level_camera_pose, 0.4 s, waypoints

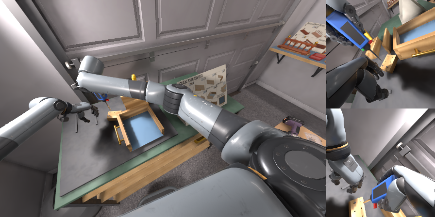R -364 407 465, 1 100 4, -75 -2 66, 34, tips 1 22 121, 25 67 124, 6 78 124, -15 69 121. L -431 530 394, 0 100 1, -50 1 -87, 36, tips 17 -20 124, 26 -73 124, 6 -74 125, -15 -73 121. Base. Camera 634, 0 75 66, 100 0 0
R409602366501600504425498566034t500500500i500500500m500500500r500500500 L392632349500600501450501413036t500500500i500500500m500500500r500500500 B500500500

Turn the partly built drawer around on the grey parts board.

R406606367501600504425498566019t515545482i498476491m500485496r501493498 L392632348500600501450501413036
